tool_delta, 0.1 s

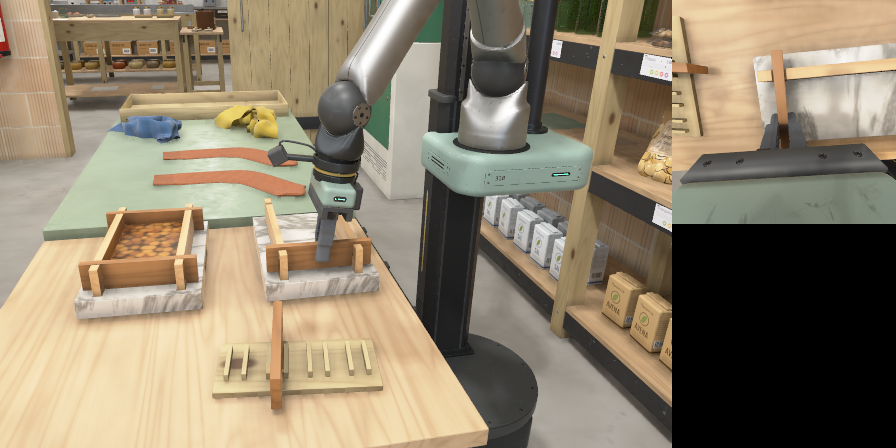R -20 382 801, -15 99 -3, -21 0 98, 11. Camera 443, 0 39 92, 100 -1 0

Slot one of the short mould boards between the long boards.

R499500506500500500489
